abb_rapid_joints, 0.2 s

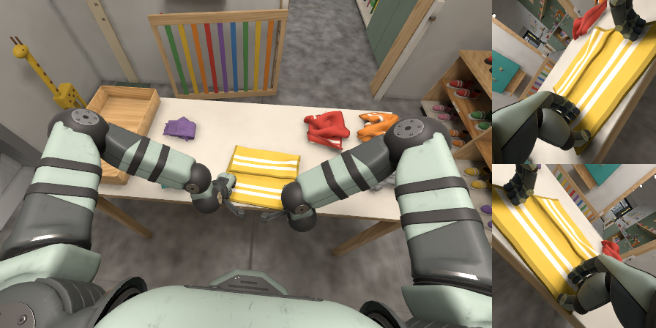R joints 93 12 48 121 66 56 23, 404 -96 15, 4 1 -100, 100 -3 4, 29, tips 12 19 104, 17 60 105, 4 60 105, -11 61 102. L joints 90 26 52 120 41 57 -22, 425 87 15, 6 -1 -100, -98 19 -6, 29, tips 12 -19 104, 18 -60 105, 3 -61 105, -11 -61 102. Torso joints 747. Base. Head 5 58. Camera 122 7 686, 52 5 -85, 9 -100 0
T_ROB_R: MoveAbsJ [92.6,11.8,47.9,121.0,66.3,55.8,23.4], vmax, fine, tool0;
T_ROB_R: g_MoveTo 28.8;
T_ROB_R: Set_thumb [12.4,18.7,104.2];
T_ROB_R: Set_index [17.5,59.7,105.3];
T_ROB_R: Set_middle [3.6,60.5,105.4];
T_ROB_R: Set_ring [-10.9,61.0,102.0];
T_ROB_L: MoveAbsJ [89.6,25.9,52.2,119.5,41.3,57.0,-22.1], vmax, fine, tool0;
T_ROB_L: g_MoveTo 29.2;
T_ROB_L: Set_thumb [12.4,-18.6,104.2];
T_ROB_L: Set_index [17.6,-60.3,105.0];
T_ROB_L: Set_middle [3.2,-60.6,105.2];
T_ROB_L: Set_ring [-10.7,-61.1,101.8];
Set_torso [747.4];
Set_base [0.0,0.0,0.0];
Set_head [5.1,58.1];

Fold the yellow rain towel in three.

T_ROB_R: MoveAbsJ [92.3,11.9,47.7,120.6,65.5,55.8,22.5], vmax, fine, tool0;
T_ROB_R: g_MoveTo 29.1;
T_ROB_R: Set_thumb [12.9,19.3,104.5];
T_ROB_R: Set_index [17.5,59.9,105.4];
T_ROB_R: Set_middle [3.6,60.6,105.5];
T_ROB_R: Set_ring [-10.9,60.9,102.0];
T_ROB_L: MoveAbsJ [89.4,25.9,51.8,119.1,40.5,57.0,-22.8], vmax, fine, tool0;
T_ROB_L: Set_thumb [12.5,-18.7,104.2];
T_ROB_L: Set_index [17.6,-60.4,105.5];
T_ROB_L: Set_middle [3.2,-60.6,104.9];
T_ROB_L: Set_ring [-10.7,-61.0,101.8];
Set_base [0.1,0.0,0.0];
